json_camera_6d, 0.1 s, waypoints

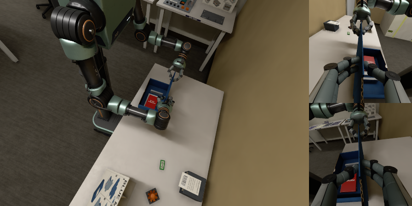R 73 -29 901, 16 -49 86, 92 40 6, 3, tips 0 -10 141, 12 9 143, -12 11 144. L 125 -162 987, -40 91 -2, -91 -41 -6, 3, tips 0 11 141, 12 -8 142, -12 -10 143. Base. Camera 1753, 14 -49 -86
{"right": {"position": [0.073, -0.029, 0.901], "rotation": [0.368, -0.777, -0.510, 0.917, 0.396, 0.059], "gripper": 0.003, "thumb": [0.000, -0.010, 0.141], "index": [0.012, 0.009, 0.143], "middle": [-0.012, 0.011, 0.144]}, "left": {"position": [0.125, -0.162, 0.987], "rotation": [0.065, 0.003, -0.998, -0.912, -0.405, -0.060], "gripper": 0.003, "thumb": [0.000, 0.011, 0.141], "index": [0.012, -0.008, 0.142], "middle": [-0.012, -0.010, 0.143]}, "base": [0.000, 0.000, 0.000]}

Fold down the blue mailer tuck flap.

{"right": {"position": [0.074, -0.027, 0.905], "rotation": [0.306, -0.814, -0.493, 0.934, 0.358, -0.013], "gripper": 0.000, "thumb": [0.000, 0.003, 0.136], "index": [0.012, -0.004, 0.138], "middle": [-0.012, -0.004, 0.138]}, "left": {"position": [0.126, -0.160, 0.990], "rotation": [-0.009, -0.008, -1.000, -0.933, -0.360, 0.011], "gripper": 0.000, "thumb": [0.000, -0.004, 0.135], "index": [0.012, 0.002, 0.139], "middle": [-0.012, 0.002, 0.138]}, "base": [0.000, -0.001, 0.000]}
